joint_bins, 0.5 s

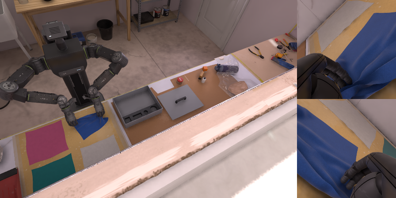R joints 112 36 -127 121 49 -56 99, 502 -101 20, 2 3 -100, 100 7 2, 26, tips 12 19 105, 18 59 106, 3 57 106, -11 60 103, -24 61 92. L joints 112 29 -127 118 51 -58 104, 506 74 20, 2 -3 -100, -100 4 -2, 28, tips 13 -20 104, 18 -60 106, 3 -60 105, -11 -59 103, -23 -61 92. Torso joints 647. Base. Camera 1249 38 1248, -47 31 -83, 45 89 7

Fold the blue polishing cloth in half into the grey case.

129 129 128 131 129 127 128 97 128 128 128 128 128 128 128 129 128 128 128 128 128 129 127 130 129 129 131 129 127 128 97 128 128 128 129 130 128 128 129 128 128 128 128 128 128 128 128 128 128 128
